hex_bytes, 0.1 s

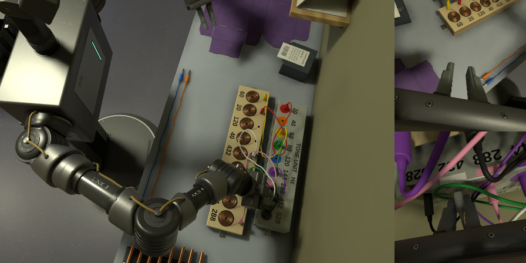R 250 1041 163, 72 67 -19, 25 0 97, 14. L 48 926 781, 34 74 -58, -86 0 -50, 22. Base. Camera 1138, 0 93 36, 100 0 0

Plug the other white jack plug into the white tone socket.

83C7F47CA7FA8117F3CD4800800800800800800CC9800800800
